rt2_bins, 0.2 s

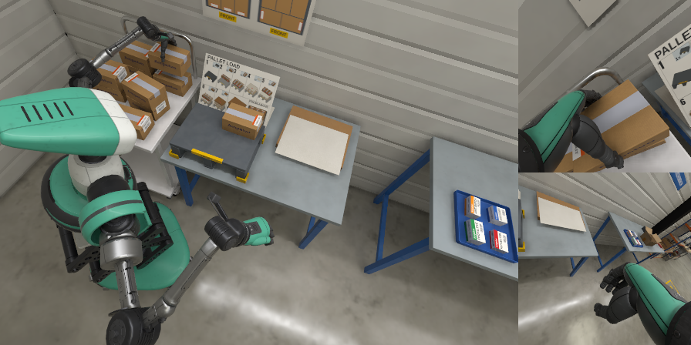R 403 -440 365, 0 1 -100, 100 -8 0, 30, tips 15 24 124, 21 70 125, 4 70 125, -12 70 122, -28 72 109. L 528 636 232, 1 0 -100, -74 -68 0, 96, tips 14 15 121, 21 -112 120, 4 -111 124, -13 -111 119, -28 -103 103. Base. Camera 220 -626 1160, 34 39 -85, 86 -50 11

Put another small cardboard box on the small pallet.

0 128 128 128 128 128 128 174 128 128 128 128 128 128 128 128 128 128 128 128 128 128 128 132 102 148 128 128 127 0 127 129 128 128 128 128 128 128 128 128 129 129 128 128 128 128 128 128
